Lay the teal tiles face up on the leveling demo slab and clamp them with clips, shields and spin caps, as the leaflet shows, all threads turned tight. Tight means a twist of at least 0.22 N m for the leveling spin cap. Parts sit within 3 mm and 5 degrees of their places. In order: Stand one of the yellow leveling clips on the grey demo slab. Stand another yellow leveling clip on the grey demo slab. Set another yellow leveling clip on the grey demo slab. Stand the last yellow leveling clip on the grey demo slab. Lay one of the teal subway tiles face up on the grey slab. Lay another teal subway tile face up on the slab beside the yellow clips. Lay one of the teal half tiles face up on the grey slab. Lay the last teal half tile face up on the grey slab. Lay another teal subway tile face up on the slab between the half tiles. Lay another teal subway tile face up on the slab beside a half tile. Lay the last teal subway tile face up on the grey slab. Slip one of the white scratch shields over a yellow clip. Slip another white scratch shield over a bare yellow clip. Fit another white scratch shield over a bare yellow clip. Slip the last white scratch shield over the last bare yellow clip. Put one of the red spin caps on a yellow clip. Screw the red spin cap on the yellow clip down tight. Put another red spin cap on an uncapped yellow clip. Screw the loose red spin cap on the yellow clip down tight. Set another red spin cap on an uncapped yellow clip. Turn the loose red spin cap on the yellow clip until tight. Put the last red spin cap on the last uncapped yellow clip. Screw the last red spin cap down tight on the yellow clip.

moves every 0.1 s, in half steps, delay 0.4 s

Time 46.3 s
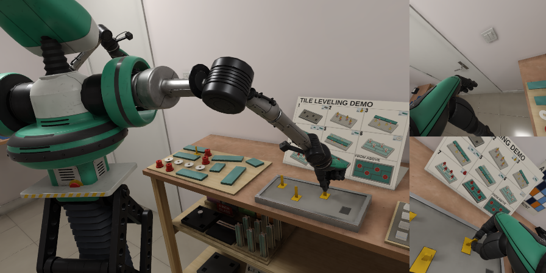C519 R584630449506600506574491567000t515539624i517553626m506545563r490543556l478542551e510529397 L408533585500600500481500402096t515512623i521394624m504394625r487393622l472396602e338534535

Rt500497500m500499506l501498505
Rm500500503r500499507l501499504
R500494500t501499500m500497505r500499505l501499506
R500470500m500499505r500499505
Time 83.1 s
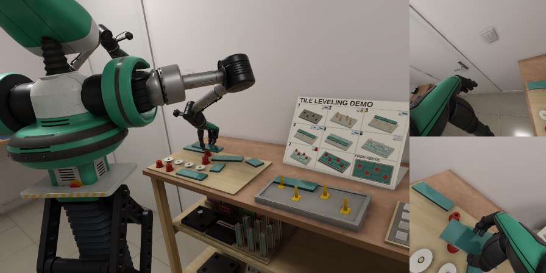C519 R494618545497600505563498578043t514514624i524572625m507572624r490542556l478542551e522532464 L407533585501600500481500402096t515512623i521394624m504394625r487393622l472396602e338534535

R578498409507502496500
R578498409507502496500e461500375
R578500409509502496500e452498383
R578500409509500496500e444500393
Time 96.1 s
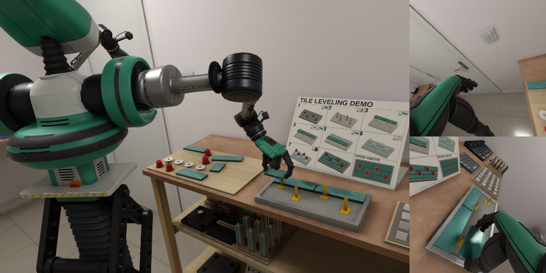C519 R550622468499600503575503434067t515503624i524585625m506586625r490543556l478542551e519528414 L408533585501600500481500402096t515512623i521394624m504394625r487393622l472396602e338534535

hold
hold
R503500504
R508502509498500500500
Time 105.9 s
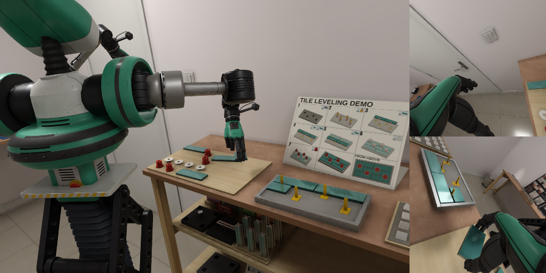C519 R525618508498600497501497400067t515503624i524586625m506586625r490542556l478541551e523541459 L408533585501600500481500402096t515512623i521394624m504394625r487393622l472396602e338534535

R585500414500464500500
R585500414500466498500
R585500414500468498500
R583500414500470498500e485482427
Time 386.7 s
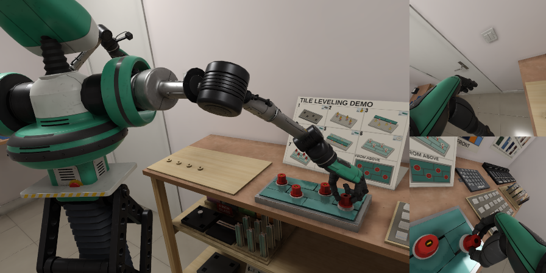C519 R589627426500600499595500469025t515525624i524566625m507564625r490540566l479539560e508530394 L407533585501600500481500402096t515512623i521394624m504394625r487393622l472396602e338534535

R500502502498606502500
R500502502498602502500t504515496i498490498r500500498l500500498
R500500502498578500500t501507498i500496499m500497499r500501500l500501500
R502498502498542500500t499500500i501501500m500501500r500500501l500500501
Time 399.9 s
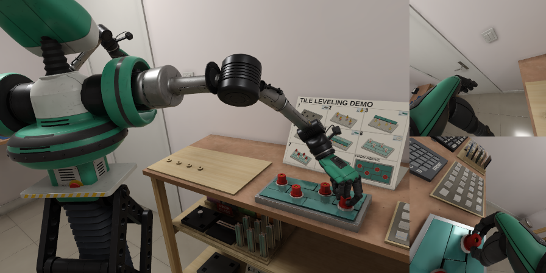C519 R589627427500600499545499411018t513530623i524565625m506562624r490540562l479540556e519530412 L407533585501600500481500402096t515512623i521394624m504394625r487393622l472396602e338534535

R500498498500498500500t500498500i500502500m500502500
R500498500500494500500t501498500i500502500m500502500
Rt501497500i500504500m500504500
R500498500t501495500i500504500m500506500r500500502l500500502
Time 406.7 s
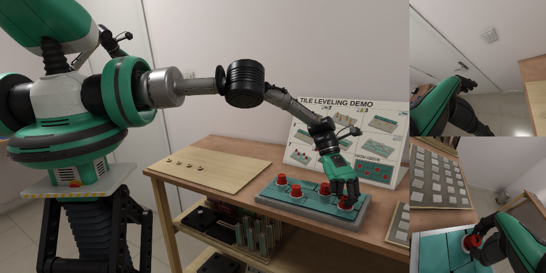C519 R589628427500600499505499400019t514529624i525564625m507562624r490541559l478540553e523534423 L407533585501600500481500402096t515512623i521394624m504394625r487393622l472396602e338534535

Rt500498500i500503500m500503500
R500498500t501495500i500506500m500506501r500500502l500500502
Ri499505500m500506501r500501504l500500503
Ri499503500
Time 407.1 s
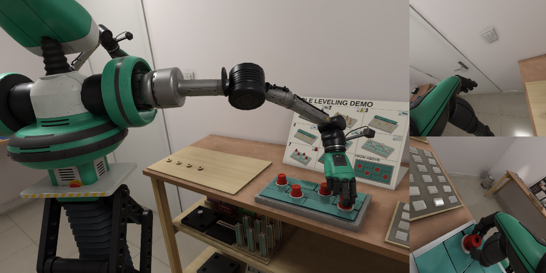C519 R589628428500600499483499401022t513527624i525566625m507564624r490540559l478540554e524536430 L408533585500600500481500402096t515512623i521394624m504394625r487393622l472396602e338534535

R500500498500482500500r500501503
R499500496498444500500t501500500m500501500r500500502l501500502
R499498496500414500500r500500502e478474411
R499496496500400500500r500500502
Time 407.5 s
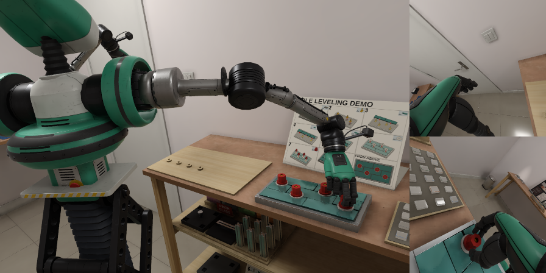C519 R589627428500600499485499401032t514523624i525571625m507569625r490540561l478540556e524536429 L408533585500600500481500402096t515512623i521394624m504394625r487393622l472396602e338534535

R500498498502398500500l500500501
R502500498500398500500l500499501e462470424
R502500498500398500500
R502500500502398500500
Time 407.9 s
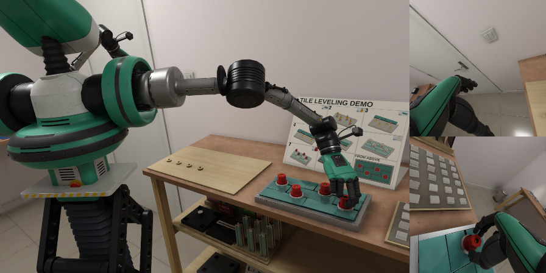C519 R589628427499600498518498402034t515522624i524572625m507571625r490540565l479540558e522533420 L408533585500600500481500402096t515512623i521394624m504394625r487393622l472396602e338534535

R502500498502396500500t500504501i500495500m500495500
R502500498502396500500
R500498498502414500500i500495500
R500498498502448500500t500505500i500494500m500495500
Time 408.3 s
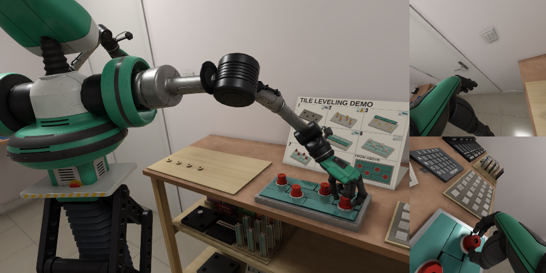C519 R589628427500600498578499437034t515522624i524572625m507571625r490540566l478539560e515527405 L407533585500600500481500402096t515512623i521394624m504394625r487393622l472396602e338534535

R502500498t500503499i499498500m500499500
R502502498500500500500t501509498i499496499m499497499r500500499l501501499
R500502498500524500500t501517495i498492497m499495497r500500497l501500497
R498502500500560500500t502521493i499489496m499492496
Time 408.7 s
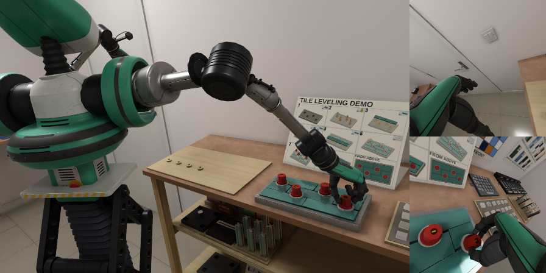C519 R590628427500600498600500501026t515526625i524567625m507567625r490540566l478539560e511521399 L407533585501600500481500402096t515512623i521394624m504394625r487393622l472396602e338534535

R496502501500590500500r500500497l501500497
R496502503500602500500i498488497m500493498r500500497l501500497
R498502502498604500500
R498502502498602500500t505518495r500500497l500500498
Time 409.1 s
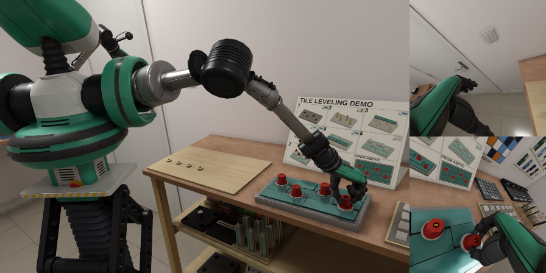C519 R590628426500600498600500504021t515529624i524566626m506564624r490541565l479539559e510521399 L407533585500600500481500402096t515512623i521394624m504394625r487393622l472396602e338534535

R498502502498602500500i498488496r500500497l500500498
R498502502498604500500
R498504502498604502500r500501497l500501498
R500504500498604502500
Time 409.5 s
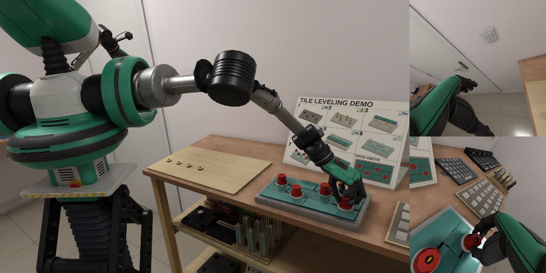C519 R589628427500600499581500442018t513531623i524566625m506563624r490540561l480539555e514527403 L407533585501600500481500402096t515512623i521394624m504394625r487393622l472396602e338534535

R500502502498586500500t503511497i499494498m500497499r500500499
R500500502498552500500t500501500i500499500m499500500r500499501l500499501
R500500500500520500500t500499500i500501500m500501500l500499501
R500500498500502500500t500498500i500502500m500502500r500500501
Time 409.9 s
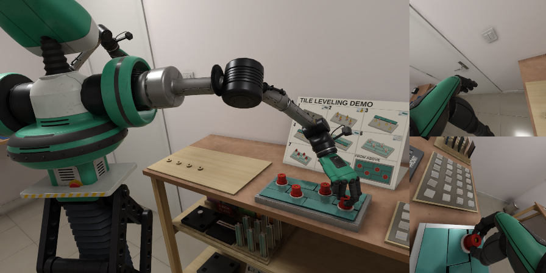C519 R589628427500600499523499403018t513530624i524565625m506562624r491540558l479539553e521533418 L407533585501600500481500402096t515512623i521394624m504394625r487393622l472396602e338534535

R500498498500496500500t501498500i500502500m501502500
R500498500500496500500t501498500i500503500m500503500
Rt501494500i499504500m500506501r500500502l501500502
R500500500t501495500m500506501r500500504l500500503
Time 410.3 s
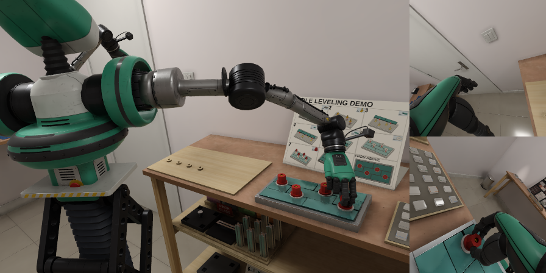C519 R589628428500600499482499402021t513529624i525566625m505563624r491540558l479539553e524537431 L408533585500600500481500402096t515512623i521394624m504394625r487393622l472396602e338534535

Rr500499504
R500500498500488500500t501499500i500501500m500503500
R499500496500446500500r499500502l500500502
R501498496502404500500m500501500r499500502
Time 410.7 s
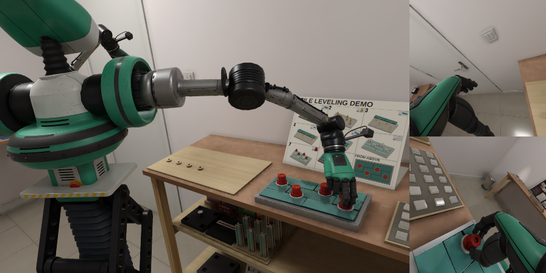C519 R589628428500600499484499401027t514526624i525569625m506566624r491540559l479539553e524536430 L407533585500600500481500402096t515512623i521394624m504394625r487393622l472396602e338534535

R501496496502380500500
R501496496502374500500r500500502l500500502
R500498498500374500500
R500500500502374500500t500503500i500497500m500498500r500501502l501500502
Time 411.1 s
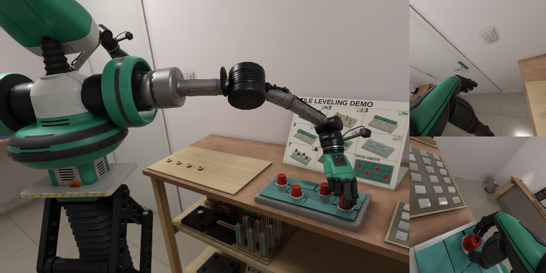C519 R589628427499600498499498400035t515522624i524571625m506572625r491539563l478539556e523535425 L408533585500600500481500402096t515512623i521394624m504394625r487393622l472396602e338534535

R500500502502374500500t500505500i500496500m500496500r500501501
R502500500502386500500i500496500
R500500498502424498500t500504500i500496500m500496500
R499500496502466498500t500504500i500496500m500496500
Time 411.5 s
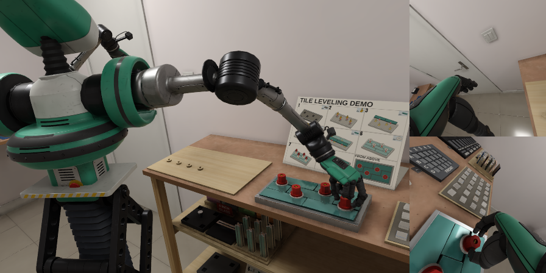C519 R589628426500600498575499433035t515522624i524571625m506572625r490539565l478539558e516526407 L407533585501600500481500402096t515512623i521394624m504394625r487393622l472396602e338534535

R500500498500494500500i500496500m500496500
R500500498500516500500t500501500i500499500m500501500
R498502500500560500500t501508498i499496499m500498499r500500498l500500499
R496502501500600500500t502516495i498492497m500495497r500500497l500500497
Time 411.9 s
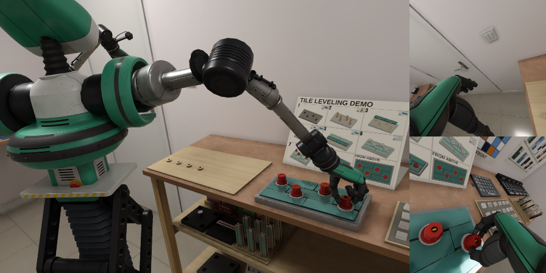C519 R590628426500600498600500502026t515527624i524567625m506568625r490540566l479539559e511520401 L407533585500600500481500402096t515512623i521394624m504394625r487393622l472396602e338534535

R497502505500620500500t502520494i498489497m500492497
R497502505500626500500r500500497
R499502504498626502500t504518494i498487496m500493498r500500497l501501498
R499502504498626502500l501501498
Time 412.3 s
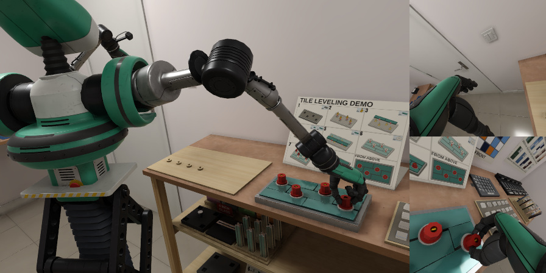C519 R589628426500600499599499489023t515528624i524566626m506566625r490540566l479539559e511521400 L408533585500600500481500402096t515512623i521394624m504394625r487393622l472396602e338534535

R500504502498624502500t505518494r500500497l501501498
R500502502498614502500t504514496i499491498m500496499
R500500502498578500500t501505499i500498500m500499500r500500501l500500501
R500500502498536500500t500501500i500501500m500501500
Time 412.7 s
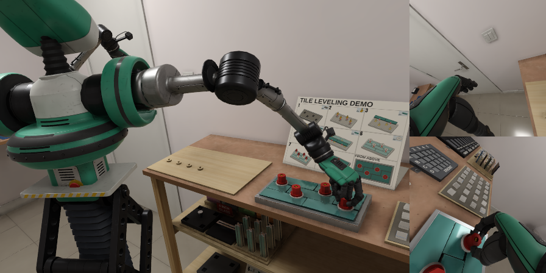C519 R589628427500600500557500418018t513531624i524566625m506563623r490540562l479539556e518528410 L407533585501600500481500402096t515512623i521394624m504394625r487393622l472396602e338534535

R502498498500508500500t500499500i500502500m500502500
R500498498500496500500t501499500i499502500m500502500
R500498498t501498500i500503500m500503500
Rt501495500i500505500m500505500
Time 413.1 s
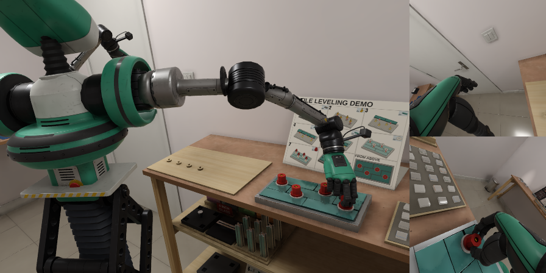C519 R589628428500600499486499401019t513530624i525565625m506562624r490540560l479540554e524536429 L407533585501600500481500402096t515512623i521394624m504394625r487393622l472396602e338534535

Rt502494500i500504500m500505501r500500502l500500502
Rt502495500m500505501
R500500500500492500500r500500502
R500500498500458500500r500500502l500500502
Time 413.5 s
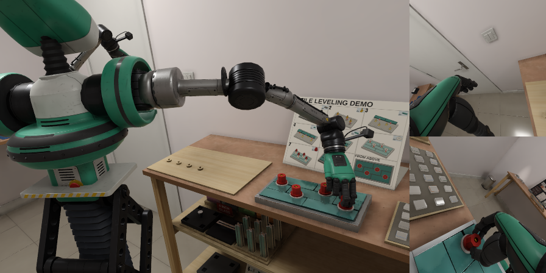C519 R589628427500600499484499401024t513528624i524568625m506565624r490540562l479540556e524536430 L407533585500600500481500402096t515512623i521394624m504394625r487393622l472396602e338534535

R502498498500418500500r500500502e483474414
R502496498502396500500
R500498500502392500500l500499501
R500498498502392500500
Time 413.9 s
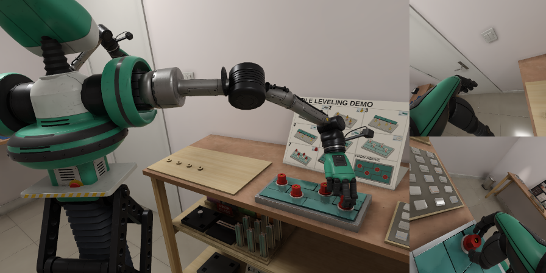C519 R589628427500600499486499401034t514522624i524572625m506571625r490540564l479540557e524536429 L408533585500600500481500402096t515512623i521394624m504394625r487393622l472396602e338534535

R500500500502392500500e461468428
R502500500502392498500
R502500500502392498500t500502500i500497500m500498500
R502500498500392500500t500504500i500495500m500496500
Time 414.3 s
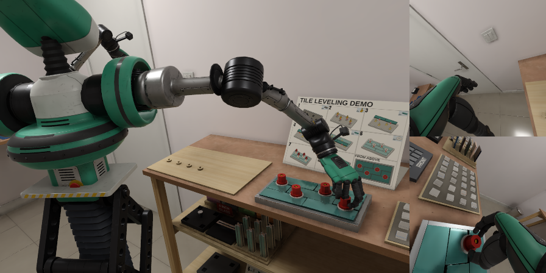C519 R589628427499600499548499412035t515522624i524572625m506571625r490540566l479540559e519530412 L407533585500600500481500402096t515512623i521394624m504394625r487393622l472396602e338534535

R502498498500398500500i500495500
R502498498502430500500t500504500i500495500m500496500
R502500500502466500500t500503500i500495500m500496500
R502500502502494500500t500503501i500499500m500496501
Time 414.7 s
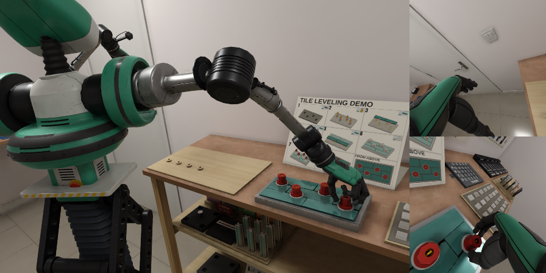C519 R590628427500600499595499469034t515522624i524571625m506571625r490540566l478539560e512524401 L408533585500600500481500402096t515512623i521394624m504394625r487393622l472396602e338534535

R500500500500512500500t500502500i499498500m500499500
R498502498500548500500t501510497i499495498m500497498r500500498l501500498
R496502499500584500500t502517495i498490497m500494497r500500497
R496502501500604500500t503519494i499489497m499493497l501500497
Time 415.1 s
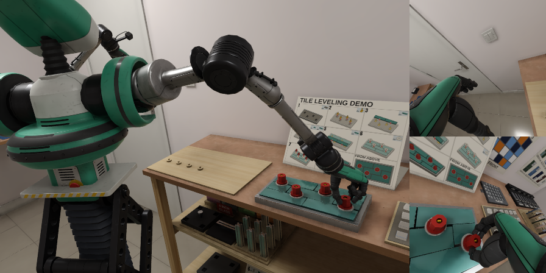C519 R590628427500600499598500520025t515526624i524566626m506566625r490540566l478539560e512518402 L408533585500600500481500402096t515512623i521394624m504394625r487393622l472396602e338534535

R498502502500608500500t504518494i498487496m499492497r500500497l501500497
R499502504498608500500t504518494r500500497
R499500504498610500500i498487496l500500498
R499502504498610500500t505518495r500500497l500500498
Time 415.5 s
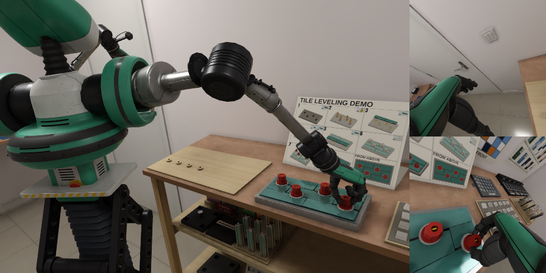C519 R589628427500600499599500490020t513529623i524565625m506563624r490540564l479539558e510523399 L407533585501600500481500402096t515512623i521394624m504394625r487393622l472396602e338534535

R499502504498610502500
R498502502498608502500r500501497l500501498
R500502502498602502500t504514496i498490497m500495498
R500500502498570500500t501505499i499497500m500499500r500500501l501500500
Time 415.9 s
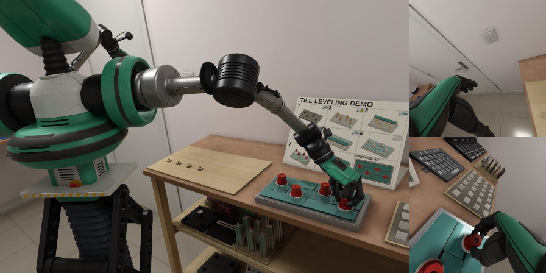C519 R589629427500600499566499425018t513530623i524565625m506562624r490540561l479539555e516529407 L407533585501600500481500402096t515512623i521394624m504394625r487393622l472396602e338534535

R500500502500534500500t499500500i500501500m500501500l500499501
R500498500500508500500t500499500i500501500m500502500
R500498500500496500500t501498500i500502500m500502500
R500498500t501498500i500502500m500502500
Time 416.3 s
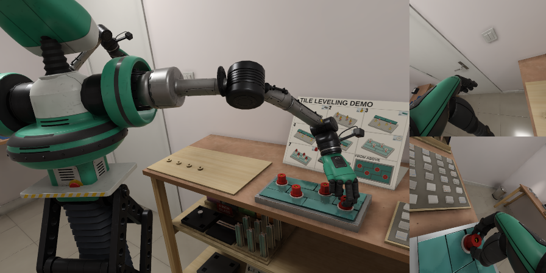C519 R589629427499600499497499400018t513529624i525564625m506561624r491541558l479540553e523535426 L407533585501600500481500402096t515512623i521394624m504394625r487393622l472396602e338534535

Rt501494500i500506500m500505500r500500501l500500501
Rt501495500m500506500r500500503l500500503
Rt502496501i499504500m500506501r500500504
R500498498500494500500m501504501l501500503
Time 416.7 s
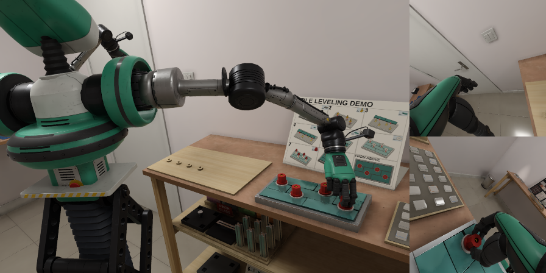C519 R589628428500600499484499401022t512528624i525566626m506564624r491540560l479539554e524537430 L407533585500600500481500402096t515512623i521394624m504394625r487393622l472396602e338534535

R499498496500460500500r499501503l500500503
R499498496500422500500r499500502
R499498496500402500500r500500502l500500502
R500498498500398500500
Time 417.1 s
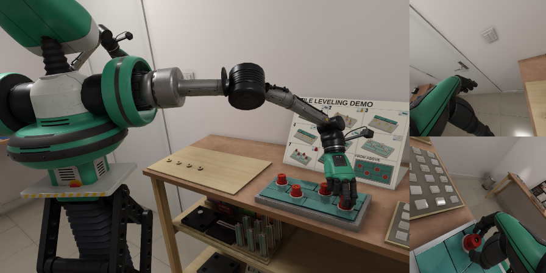C519 R589628428500600499485499401033t514522624i525572626m506570624r491540562l478539556e524536430 L408533585500600500481500402096t515512623i521394624m504394625r487393622l472396602e338534535

R500498498502396500500r500500501
R500500500502394500500e464466430
R502500500502396500500
R502500500502396500500t500504500i500496500m500498501
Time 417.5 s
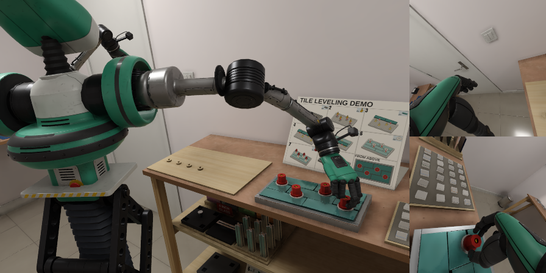C519 R589628427499600499529499404035t515522625i524572626m507572625r490540565l478539559e521532417 L408533585500600500481500402096t515512623i521394624m504394625r487393622l472396602e338534535

R501500496502396500500t500506500i500494500m500496501
R501500496502402500500t500506500i500494500m500495500
R502498498502432498500t500506500i500494500m500494500
R502498498500468498500t500503499i500498499m500498499
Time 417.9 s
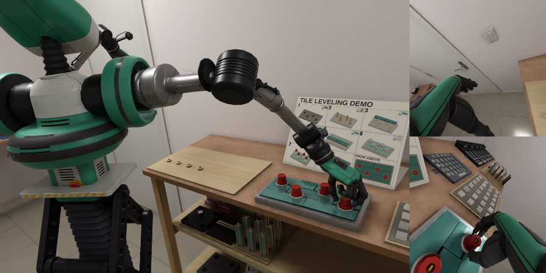C519 R589628427500600498585500448035t515522625i524572626m507572625r490540566l479539560e514525404 L407533585500600500481500402096t515512623i521394624m504394625r487393622l472396602e338534535

R500500500500494500500t501510497i499494498m500495498r500500498l500500498
R500500500500512500500t501518494i498491497m499493497r500500497l501500497
R498502500502546500500t502521493i498489497m499492497
R496502501500580500500i498488496m499493497r500500497l501501497
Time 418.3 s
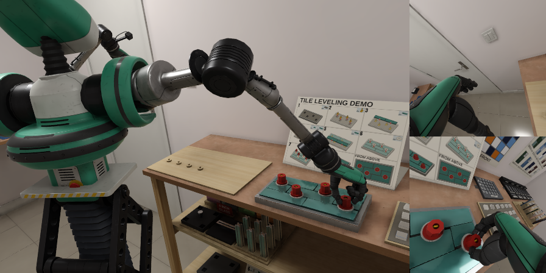C519 R590628427500600499600500509024t515527625i524567626m507567626r490540566l479539560e511520401 L407533585501600500481500402096t515512623i521394624m504394625r487393622l472396602e338534535

R496502501500600500500r500500497
R496502501498604500500i499487496m500493497l501500498
R498502502498604500500r500500497l500500498
R498502502498604502500
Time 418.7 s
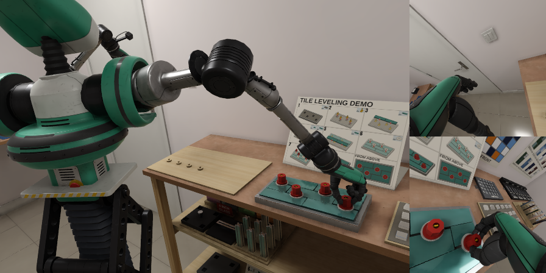C519 R590628427500600499600500500019t514530624i524566625m506563624r490540563l479539557e511521399 L408533585500600500481500402096t515512623i521394624m504394625r487393622l472396602e338534535

R498502502500606502500r500501497l500500498
R498502502498606502500
R498502500498606502500t505519494r500501498l500501498
R500502500498598500500t504515496i498491498m500495499
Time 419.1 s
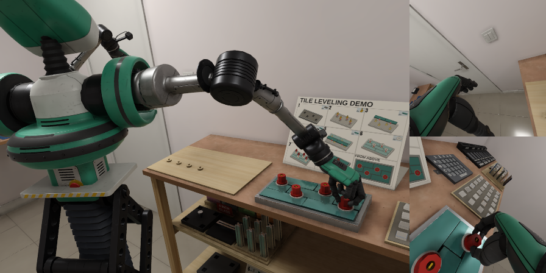C519 R589629427500600499576499435019t513531624i525565625m506563624r490540561l479539555e515527405 L408533585500600500481500402096t515512623i521394624m504394625r487393622l472396602e338534535

R500500502498566500500t501505499i499497500m500499500r500500501l500500501
R500500500498532500500t500499500i500501500m500501500
R500500498500506500500i500501500m500501500
R500498498500496500500t500498500i500502500m500502500
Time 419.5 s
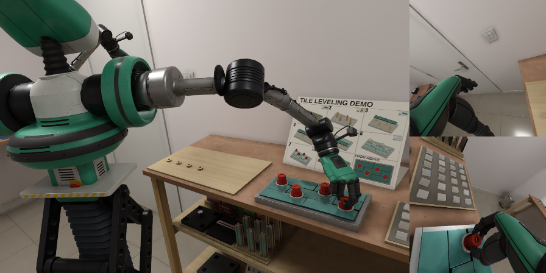C519 R589629427500600500512500401018t513530624i525565625m506563624r490541558l479540553e522534421 L407533585501600500481500402096t515512623i521394624m504394625r487393622l472396602e338534535

R500498500500494500500t500498500i500503500m500503500
R500498500t501495500i500505500m500505500r500500501l500500501
Rt502494500i499504500m500505501r500499504l500500502
Rt502496500m500505501
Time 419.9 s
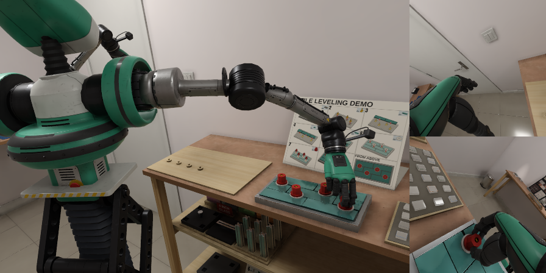C519 R589628428500600499482499402022t512528624i525566625m506564624r490541559l478540553e524537431 L408533585500600500481500402096t515512623i521394624m504394625r487393622l472396602e338534535

R500500500500494500500r500500504l500500502
R500500498500460500500r500501503
R499500496502422502500r500501503l500500502
R499500496502402500500r500500502
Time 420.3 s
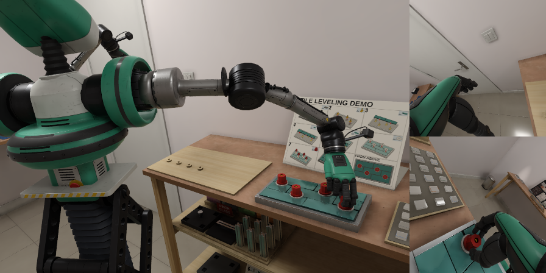C519 R589628428500600499484499401031t513524624i525571625m506568624r490540560l478540554e524536430 L408533585500600500481500402096t515512623i521394624m504394625r487393622l472396602e338534535

R500500498502398500500l500500502
R500500500502396498500
R502500500502396500500l501499502
R502502500500398500500
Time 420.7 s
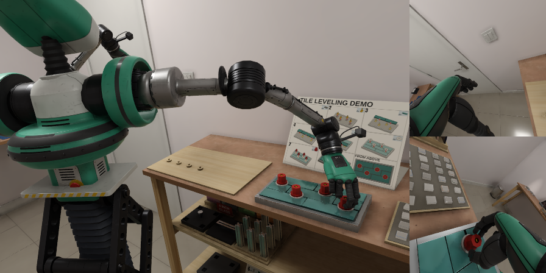C519 R589628427499600499511499401034t514522624i524571625m506571625r490540564l478540556e522534422 L408533585500600500481500402096t515512623i521394624m504394625r487393622l472396602e338534535

R502502498500398500500t501502500i500497500m500498500
R502500498502396500500t501504500i500495500m500495500
R501500496502402500500i500495500
R501500496502434498500t500503500i500495500m500495500
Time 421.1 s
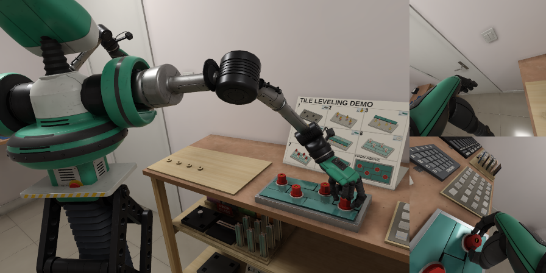C519 R589629427499600499574500433034t514522624i524571625m506571625r490540566l478539559e516526408 L407533585500600500481500402096t515512623i521394624m504394625r487393622l472396602e338534535

R500502498502468498500t500503500i500496500m500495500
R500502498502494500500i499499500
R500502498500512500500t500499500i499498499m501500500
R500502498500556500500t501513497i498491498m500495498r500500499l500501499
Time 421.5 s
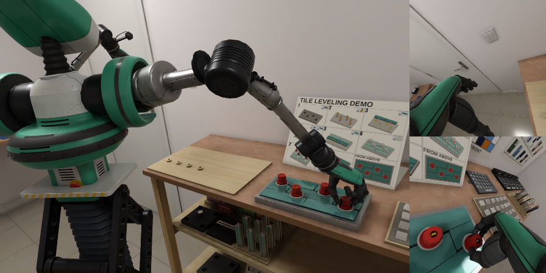C519 R590629427500600498600500497027t515525624i524567625m506568625r490540566l479539560e512520402 L407533585501600500481500402096t515512623i521394624m504394625r487393622l472396602e338534535

R498504500500598500500t502523492i498486495m500490495r500500497l500500497
R495502503500620500500t503526491i498485496m499489495l501500497
R495502505498626502500t504526490i498485495m499489495r500500497l501500497
R497502505498626502500t505527489i498484494m499488494r500500497l501501497
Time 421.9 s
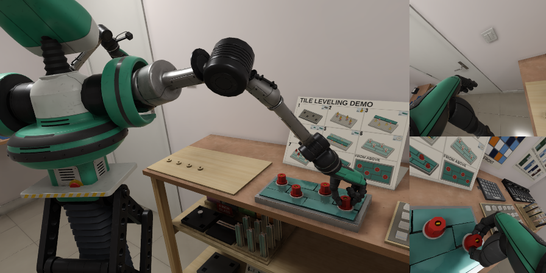C519 R590629427500600499600500508024t515526624i524566626m506564625r490540566l479539560e512520402 L408533585500600500481500402096t515512623i521394624m504394625r487393622l472396602e338534535

R497502505498618502500t506530488i497482493m500487494
R498502502498578502500t506531487i497481493m500486494r500500497l500500498
R498502500498534502500r499500497l500500498
Rt507532486l500500498
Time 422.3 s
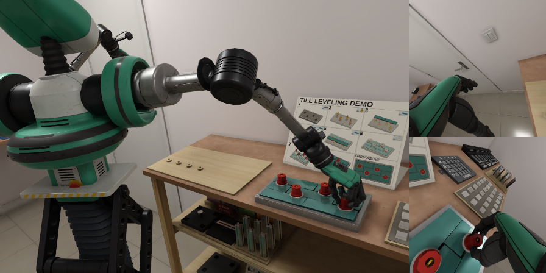C519 R589630427500600500578500437018t514530623i524564625m506562624r491540563l479539556e516527406 L407533585500600500481500402096t515512623i521394624m504394625r487393622l472396602e338534535

hold
Rm499486493r500501498l500501499
hold
R500502500500504500500
